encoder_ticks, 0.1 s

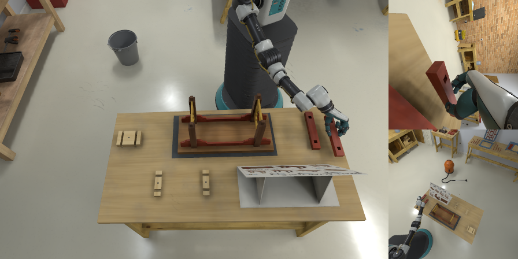R joints 65 -1 37 -151 52 89, 780 -62 57, 58 -22 -79, 36 93 0, 29, tips 15 24 124, 24 69 126, 7 67 125, -10 40 57, -21 38 54. Torso joints 258. Base. Camera 1125 -850 1156, -50 15 -85, 38 92 -6
2784,2040,2468,326,2636,3062,29,15,24,124,24,69,126,7,67,125,-10,40,57,-21,38,54,258,0,0,2048

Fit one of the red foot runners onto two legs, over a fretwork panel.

2796,2060,2558,316,2733,3105,15,18,46,117,22,57,122,6,59,122,-10,41,57,-20,38,54,258,0,0,2048
